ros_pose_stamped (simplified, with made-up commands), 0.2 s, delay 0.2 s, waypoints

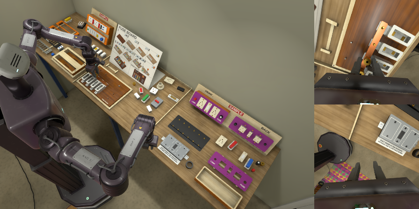R 423 -337 133, 0 1 -100, 71 -71 0, 37. L 427 361 61, 0 0 -100, -83 -56 0, 28. Base. Camera 215 -730 1270, 30 44 -85, 83 -56 0
right_pose: {position: {x: 0.4232, y: -0.3372, z: 0.1329}, orientation: {x: -0.924, y: -0.382, z: -0.001, w: 0.002}}
right_gripper: {position: 0.0375}
left_pose: {position: {x: 0.4266, y: 0.3610, z: 0.0606}, orientation: {x: -0.883, y: 0.470, z: -0.001, w: 0.001}}
left_gripper: {position: 0.0284}
base: {forward: 0.0000, left: 0.0000, turn_left: 0.000}

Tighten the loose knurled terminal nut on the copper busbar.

right_pose: {position: {x: 0.4231, y: -0.3381, z: 0.1326}, orientation: {x: -0.925, y: -0.380, z: 0.000, w: 0.002}}
left_pose: {position: {x: 0.4258, y: 0.3610, z: 0.0603}, orientation: {x: -1.000, y: 0.005, z: 0.001, w: 0.001}}
base: {forward: -0.0001, left: 0.0010, turn_left: 0.000}
